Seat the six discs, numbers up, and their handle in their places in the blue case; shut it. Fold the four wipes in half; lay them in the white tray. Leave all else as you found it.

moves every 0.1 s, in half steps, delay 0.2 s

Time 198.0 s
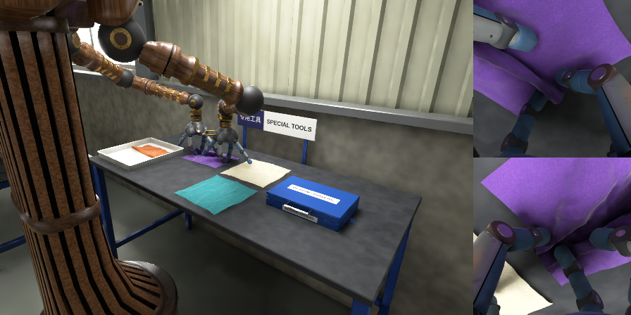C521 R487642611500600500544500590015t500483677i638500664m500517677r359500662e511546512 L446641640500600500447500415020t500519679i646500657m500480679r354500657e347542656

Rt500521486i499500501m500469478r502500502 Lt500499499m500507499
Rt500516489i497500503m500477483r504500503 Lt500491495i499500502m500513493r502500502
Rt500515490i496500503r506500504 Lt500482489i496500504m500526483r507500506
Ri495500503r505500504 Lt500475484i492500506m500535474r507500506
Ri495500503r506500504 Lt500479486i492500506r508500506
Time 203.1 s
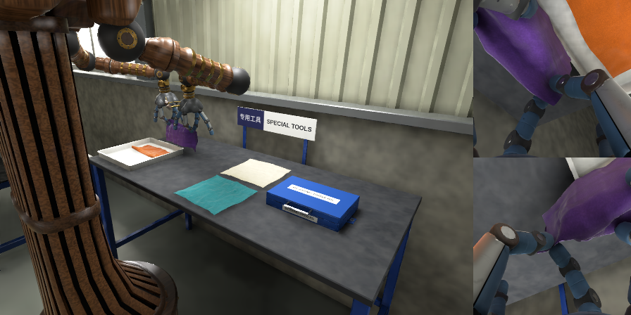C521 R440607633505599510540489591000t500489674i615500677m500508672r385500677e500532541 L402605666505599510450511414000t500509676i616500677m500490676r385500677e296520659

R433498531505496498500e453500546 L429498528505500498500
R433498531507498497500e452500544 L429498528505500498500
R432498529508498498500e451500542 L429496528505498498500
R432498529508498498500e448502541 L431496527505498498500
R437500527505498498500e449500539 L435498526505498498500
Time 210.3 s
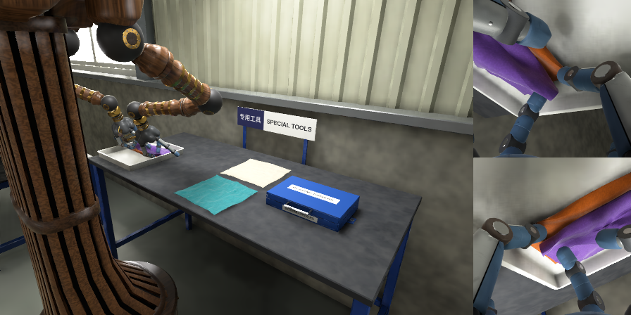C521 R391637622515591538534459585026t500477679i646500657m500522679r355500658e473555552 L350636653521591535451541423026t500523679i645500658m500477679r354500657e242526618

R491498484 L490498487e492488497
R491496484 L490496487e499480507
R493484485 L488484488e501460517
R493474485 L489472490e498454514
R495468485 L491468489e491460504
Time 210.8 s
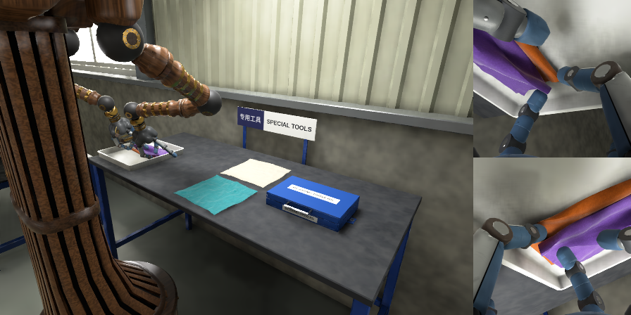C521 R388637618515591538534459585026t500477679i646500657m500522679r355500658e472556552 L347635650521591535451541423026t500523679i646500657m500477679r354500657e240522618

R495466485 L491466489e492470497
R498458490 L492458493e491460500
R499452494 L497452497e495456504
R501448497 L499448498e499452507
R503452497 L499452498
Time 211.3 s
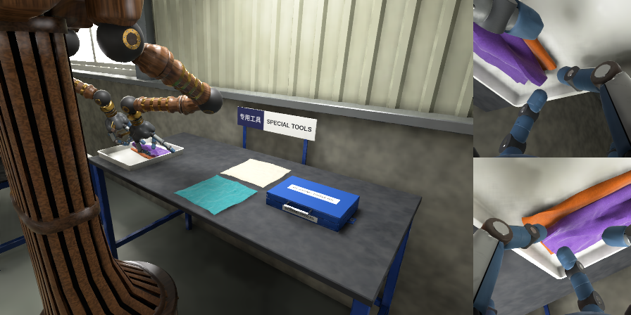C521 R387629615515591538534459585026t500477679i646500657m500522679r355500658e474553553 L344627648521591535451541423026t500523679i646500657m500477679r354500657e239512619

R503470497 L499468498
hold
R499498498
hold
hold
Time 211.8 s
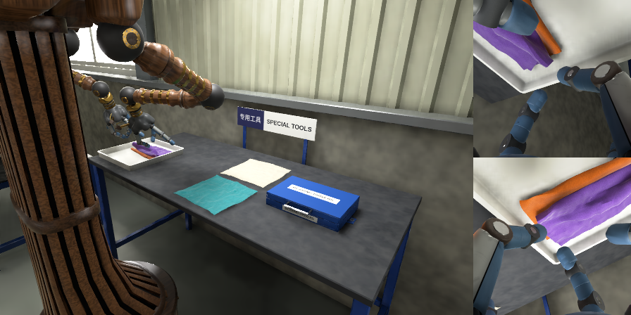C521 R387619615515591538534459585026t500477679i646500657m500522679r355500658e475550554 L344617648521591535451541423026t500523679i646500657m500477679r354500657e238503619

L501498497
R500500496
hold
R500500496
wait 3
R524498485489502505500t500494500m500506500e522494490 L527500488489500505500t500506500m500495500
R547498472478502510500t500489500m500512500e544494471 L554502478481500511500t500511500m500489500
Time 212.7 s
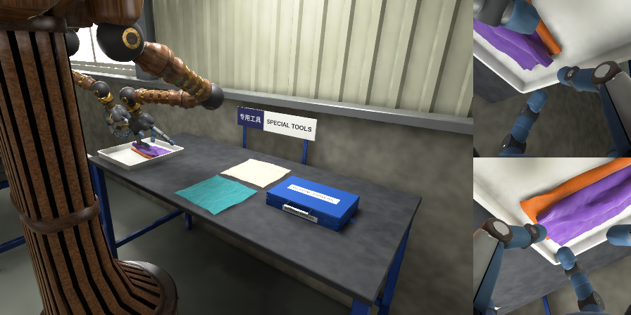C521 R387620615515591538534459585026t500477679i646500657m500522679r355500658e475550554 L344618648521591535451541423026t500523679i646500657m500477679r354500657e238503619

R561500470475502512500t500484500m500517500e551496461 L568502475476500515500t500516500m500484500
R562500467475504512500t500483500m500518500e546498461 L568502475477500517500t500517500m500482501
R557498467475504512500t500487500m500515500e542498463 L565504474476500515500t500514500m500485501
R553498467474504510500 L563504473476500515500t500508500m500491500
R553498467474504510500t500497500 L561502474476500515500
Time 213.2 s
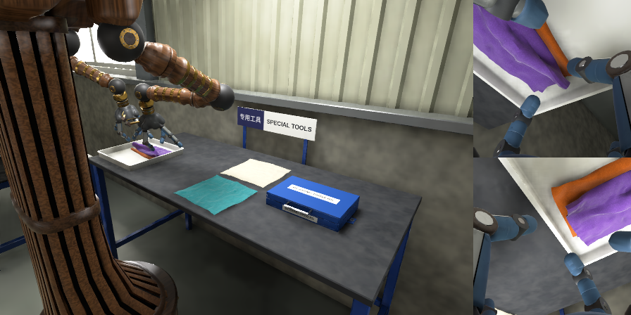C521 R400620607508598519539480590062t500458679i646500657m500540678r355500658e486549547 L358619642511598517448520417062t500542679i646500657m500460679r354500657e256503639

R557500465476502509500 L564502471478500514500
R560502453485502507500e543498450 L566502457486500508500m500499500e586522544
R561502437e550496437 L565502440e577534533
R562500430e552496430 L563500427e573542526
R561502430e548496427 L563500425e579544523
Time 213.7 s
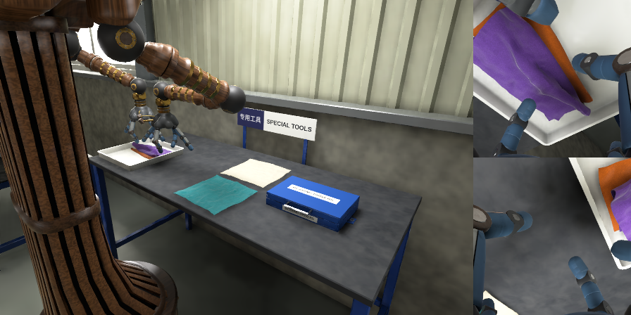C521 R413620598500600501542499591074t500453679i646500657m500547679r355500658e497549534 L373620635500600500447500415074t500547679i646500657m500454679r354500657e281506655

R561502432e545492426 L562502430e583546519
R562502434497500499500e544490423 L563504431e586546515
R562502434e540486420 L564502429e592546513
R561502432e539484416 L564500429e594544508
R561502430e535482413 L564502429e596544502
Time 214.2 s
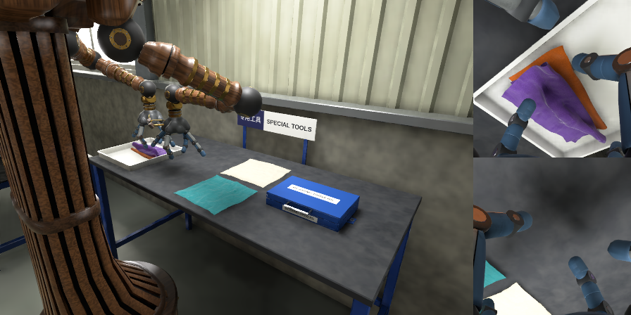C521 R432621578500600501542499591074t500453679i646500657m500547679r355500658e511548513 L393621614500600500447500415074t500547679i646500657m500454679r354500657e304518661

R561502432e533478410 L564502429e598542497
R561502432e529474410 L562502430e598540493
R561502432e526472407 L562502430e597538486
R561502432e520468405 L562502430e597536482
R561502432e516466405 L562502430e597534477
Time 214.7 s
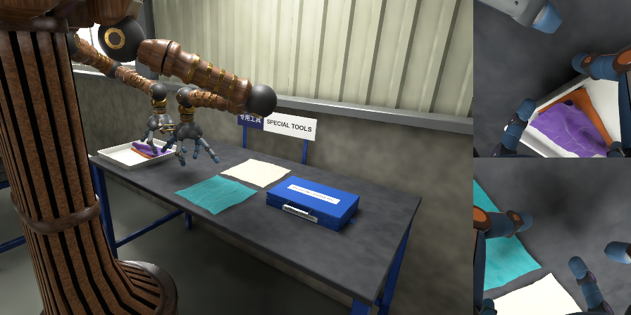C521 R447622562500600501542499591074t500453679i646500657m500547679r355500658e520542488 L408622597499600500447500415074t500547679i646500657m500454679r354500657e330530662

R560502433e512464406 L562502430e595532472
R560502433e508462406 L562502430e592530466
R560500433e501460407 L561500432e589526464
R560500435e498458409 L561502430e587524460
R560502435e492456411 L561502432e586520456
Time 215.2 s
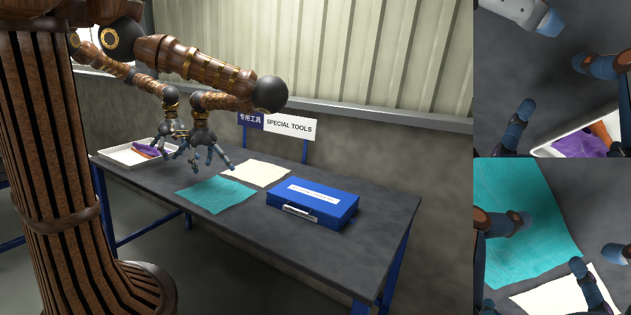C521 R466623541500600500542500591074t500453679i646500657m500547679r355500658e524533460 L428623576499600500447500415074t500547679i646500657m500454679r354500657e358539654

R559502436e489456413 L561502432e581518452
R558502434e484454417 L561500432e578516449
R558500434 L559502431e575512448
R560500433 L559502431e573510444
R558500434 L561502432e571506443
